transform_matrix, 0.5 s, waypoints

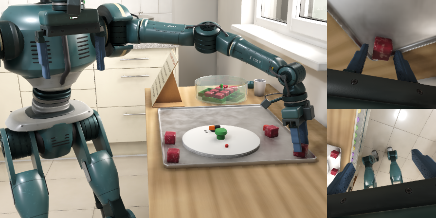R 471 -95 327, 0 0 -100, 0 -100 0, 110. L 608 518 39, 21 7 -98, -32 95 -1, 50. Base. Camera 1234 -374 492, -79 52 -31, 56 83 -2
right matrix: 1.000 0.000 0.000 0.471 0.000 -1.000 0.000 -0.095 0.000 0.000 -1.000 0.327; gripper: 0.110
left matrix: -0.924 -0.320 0.209 0.608 -0.314 0.947 0.065 0.518 -0.219 -0.005 -0.976 0.039; gripper: 0.050
base: 0.000 0.000 0.000

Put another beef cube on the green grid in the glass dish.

right matrix: 1.000 0.000 0.000 0.471 0.000 -1.000 0.000 -0.094 0.000 0.000 -1.000 0.327
left matrix: -0.924 -0.321 0.209 0.608 -0.314 0.947 0.066 0.518 -0.219 -0.005 -0.976 0.039; gripper: 0.029
